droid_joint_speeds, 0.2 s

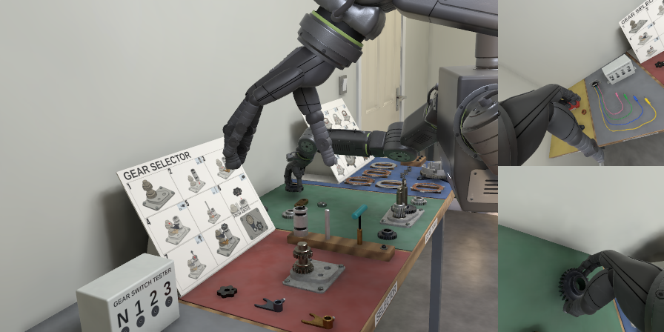R joints 28 54 -12 61 30 -60 40, 528 -630 35, 0 -1 -100, 63 -77 1, 56, tips 13 5 105, 20 74 105, 5 74 105, -8 34 49, -18 33 44. L joints 54 120 -29 116 113 -69 10, 348 449 397, 0 0 -100, -100 0 0, 81, tips 13 10 103, 18 -89 104, 3 -90 105, -11 -90 102, -24 -88 86. Torso joints 799. Base. Camera 249 941 514, 26 -93 -24, -97 -25 -6

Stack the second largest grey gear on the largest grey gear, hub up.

[-1.87, 0.68, 1.05, 1.30, 0.60, 0.14, 0.32, 0.49, 0.000, 0.000, 0.000, 0.000, 0.000, 0.000, 0.000, 0.000, 0.000, 0.000, 0.005, -0.008, -0.001, 0.005, -0.003, -0.03, -0.02, 0.02, -0.01, -0.01, 0.00, 0.01, 0.00, 0.000, 0.000, 0.000, 0.000, 0.000, 0.000, 0.000, 0.000, 0.000, 0.000, 0.000, 0.000, 0.000, 0.000, 0.000, 0.000, 0.000, 0.000, 0.00]
